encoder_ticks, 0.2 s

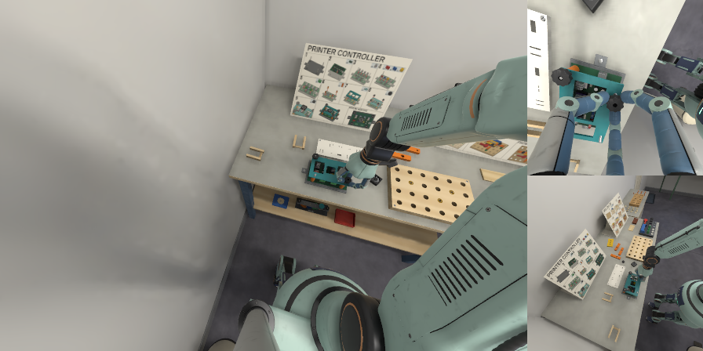R joints -1 18 122 -1 33 -165, 389 5 83, -1 -1 -100, -97 23 0, 20, tips 0 -18 146, 16 9 146, -16 9 146. Torso joints 288. Base. Camera 33 227 669, 44 13 -89, 28 -96 0
2037,2258,3440,2038,2418,169,20,0,-18,146,16,9,146,-16,9,146,288,0,0,2048

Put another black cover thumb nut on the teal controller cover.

2036,2260,3443,2038,2413,167,6,0,-11,143,6,2,141,-7,4,141,288,0,0,2048
